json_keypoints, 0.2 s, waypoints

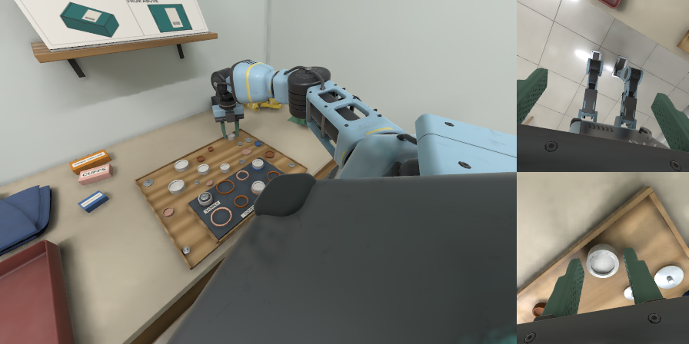R 598 -553 30, 1 2 -100, -66 -75 -2, 42. L 345 122 320, 0 0 -100, 0 -100 0, 110. Base. Head -60 45. Camera 179 -70 437, 36 -61 -71, -86 -51 0
{"right": {"points": [597.4, -555.3, 150.4, 619.1, -530.1, 30.9, 577.7, -576.8, 29.9]}, "left": {"points": [344.5, 122.5, 440.1, 344.6, 57.4, 320.1, 344.5, 187.4, 320.0]}, "base": [0.0, 0.0, 0.000], "head": [-1.039, 0.790]}

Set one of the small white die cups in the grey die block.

{"right": {"points": [597.4, -555.3, 150.4, 614.4, -535.4, 30.8, 582.3, -571.5, 30.0]}, "base": [0.0, -0.1, 0.000], "head": [-1.039, 0.788]}
